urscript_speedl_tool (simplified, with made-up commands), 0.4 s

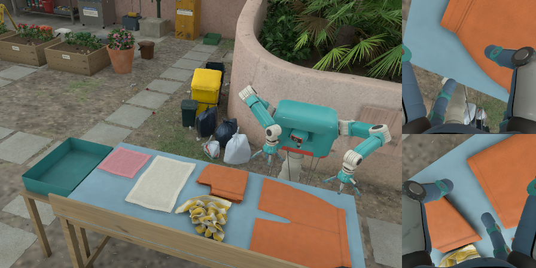R 465 1136 1500, 0 100 1, -4 1 -100, 52, tips 0 -33 123, 95 0 110, 0 33 123, -96 0 108. L 827 1133 1263, 0 100 1, -52 0 -85, 53, tips 0 33 123, 94 0 110, 0 -33 123, -92 0 112. Base. Camera 2095, 3 54 84, 100 -5 0

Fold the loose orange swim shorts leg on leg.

right: speedl(in_tool([0.032, 0.042, 0.110, 0.01, 0.00, 0.34]), a=5)
right: rq_move(148)
right: set_thumb([0.000, 0.000, 0.000])
right: set_index([0.000, 0.000, 0.000])
right: set_middle([0.000, 0.000, 0.000])
right: set_ring([0.000, 0.000, 0.000])
left: speedl(in_tool([0.072, 0.014, 0.112, 0.00, 0.00, -0.33]), a=5)
left: rq_move(148)
left: set_thumb([0.000, 0.000, 0.000])
left: set_index([0.000, 0.000, 0.000])
left: set_middle([0.000, 0.000, 0.000])
left: set_ring([0.000, 0.000, 0.000])
set_base([0.000, 0.000, 0.000])
